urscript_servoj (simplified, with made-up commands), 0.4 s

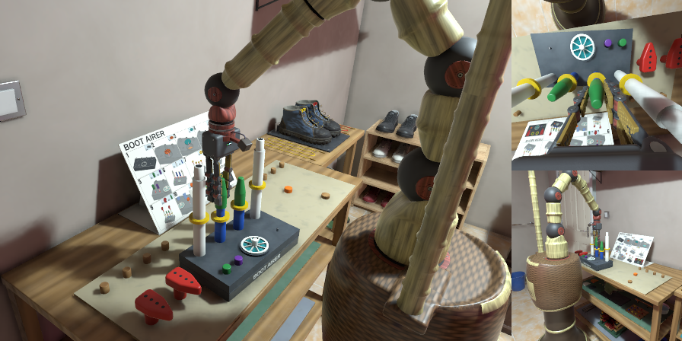R joints -16 1 34 101 1 44 17, 496 141 215, -1 1 -100, 3 100 1, 31. Torso joints 252. Camera -84 816 741, 51 -73 -45, -80 -60 6
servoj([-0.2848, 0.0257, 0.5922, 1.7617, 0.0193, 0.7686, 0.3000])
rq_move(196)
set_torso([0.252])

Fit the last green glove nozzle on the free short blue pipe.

servoj([-0.2834, 0.0368, 0.6030, 1.7614, 0.0202, 0.7453, 0.2977])
rq_move(221)
